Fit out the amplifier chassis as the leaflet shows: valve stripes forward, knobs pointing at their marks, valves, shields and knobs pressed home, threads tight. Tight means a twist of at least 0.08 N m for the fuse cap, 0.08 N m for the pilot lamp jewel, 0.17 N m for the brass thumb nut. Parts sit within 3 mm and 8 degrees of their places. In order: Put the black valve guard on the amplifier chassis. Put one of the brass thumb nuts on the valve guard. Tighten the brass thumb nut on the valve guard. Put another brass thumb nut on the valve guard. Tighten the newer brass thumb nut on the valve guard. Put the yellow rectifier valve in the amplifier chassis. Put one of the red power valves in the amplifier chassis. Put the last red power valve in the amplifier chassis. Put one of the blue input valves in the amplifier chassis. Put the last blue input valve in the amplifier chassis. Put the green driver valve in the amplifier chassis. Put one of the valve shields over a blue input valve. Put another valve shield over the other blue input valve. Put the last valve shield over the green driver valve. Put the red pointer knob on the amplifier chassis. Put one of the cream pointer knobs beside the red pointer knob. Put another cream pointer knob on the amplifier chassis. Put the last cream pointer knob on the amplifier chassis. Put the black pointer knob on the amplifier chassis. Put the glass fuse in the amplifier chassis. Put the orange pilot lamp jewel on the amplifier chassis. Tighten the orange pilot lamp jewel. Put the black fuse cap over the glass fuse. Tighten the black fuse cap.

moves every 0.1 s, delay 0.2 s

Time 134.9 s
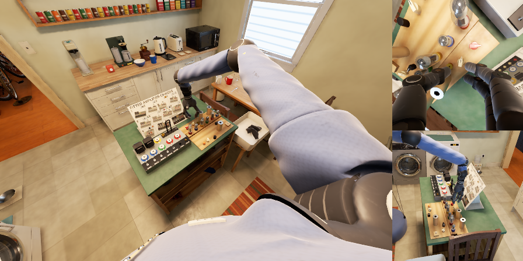C549 R494690454517598496403517518030t500473676i515525678m485525678e551551386 E483549

Re477518498
hold
hold
hold
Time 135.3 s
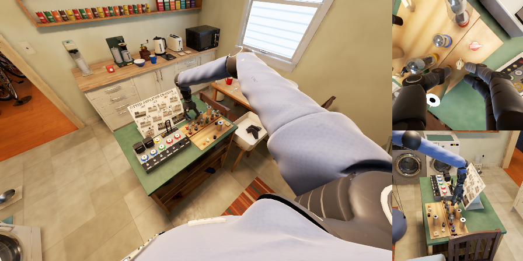C549 R494695454517599497403517518030t500473676i515525678m485525678e551556386 E483549

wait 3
R503505498t500501500i500499500m500499500
R504511498t500510497i500492498m500493498
R505519497t500502500i500498500m500499500
R505522497t500510497i500492498m500492498
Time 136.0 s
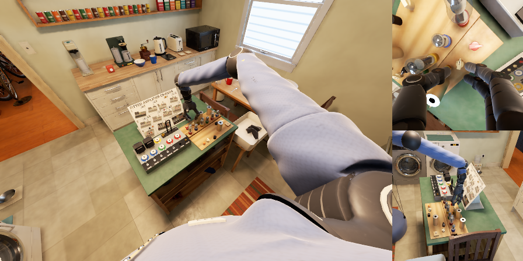C549 R494696454517599497403517518028t500474676i515525678m485525678e551557387 E483549

R504522498t500497502i500501501m500501501
R502519499t500505499i500496499m500496499
R502515498t500495502i500503501m500503501
R502509498m500502501
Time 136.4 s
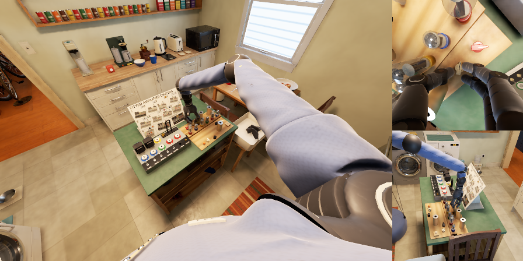C549 R495704454517598497403517518017t500480675i515520677m485520677e550563386 E483549

Ri500503501
hold
hold
Rt500505500i500496500m500496500
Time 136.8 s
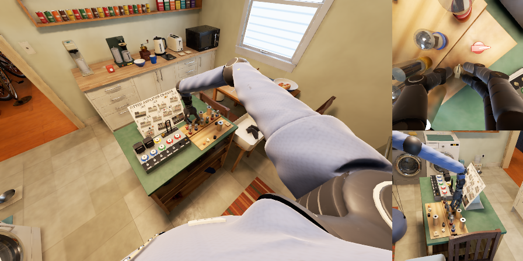C549 R495707453517599497403517518023t500477676i515522678m485522678e549566386 E483549

hold
Rt500505500i500496500m500496500
Rt500505500i500496500m500496500
Rt500504500i500496500m500496500
Rt500505500i500496500m500496500
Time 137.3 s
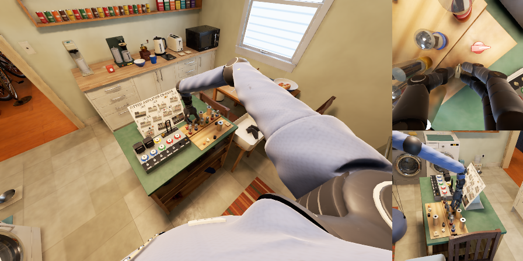C549 R495707453517599497403517518014t500481676i515518678m485518678e549566386 E483549

Rt500499500i500496500m500495500
Rt500502499i500499499m500499499
Rt500505498i500498499m500497499
Rt500508497i500498498m500498498
